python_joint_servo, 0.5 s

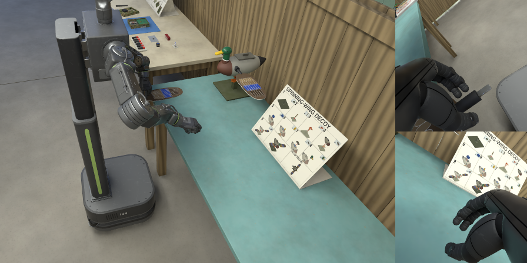R joints 67 92 -119 136 -19 -48 115, 364 -329 902, 28 9 -96, 95 -20 25, 26, tips 13 20 105, 20 58 105, 6 58 106, -9 34 55, -18 33 49. L joints -6 55 -45 129 58 -54 -38, 214 119 807, -11 -1 -99, -7 100 0, 30, tips 13 -18 105, 20 -61 105, 5 -61 105, -8 -34 55, -18 -33 50. Torso joints 782. Base. Camera -42 -1338 1888, 29 68 -67, 94 -33 8
right.servo_j([1.172, 1.610, -2.078, 2.372, -0.335, -0.842, 2.009])
right.gripper.move(0.026)
right.move_thumb(0.013, 0.020, 0.105)
right.move_index(0.020, 0.058, 0.105)
right.move_middle(0.006, 0.058, 0.106)
right.move_ring(-0.009, 0.034, 0.055)
right.move_little(-0.018, 0.033, 0.049)
left.servo_j([-0.098, 0.957, -0.789, 2.249, 1.014, -0.935, -0.657])
left.gripper.move(0.030)
left.move_thumb(0.013, -0.018, 0.105)
left.move_index(0.020, -0.061, 0.105)
left.move_middle(0.005, -0.061, 0.105)
left.move_ring(-0.008, -0.034, 0.055)
left.move_little(-0.018, -0.033, 0.050)
torso.move(0.782)
base.move(0.000, 0.000, 0.000)

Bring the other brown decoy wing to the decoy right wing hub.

right.move_index(0.020, 0.058, 0.106)
right.move_middle(0.006, 0.058, 0.105)
right.move_little(-0.019, 0.034, 0.049)
left.servo_j([-0.101, 0.958, -0.787, 2.246, 1.012, -0.929, -0.653])
left.gripper.move(0.020)
left.move_thumb(0.013, -0.024, 0.105)
left.move_index(0.020, -0.057, 0.105)
left.move_middle(0.005, -0.056, 0.105)
left.move_ring(-0.008, -0.034, 0.054)
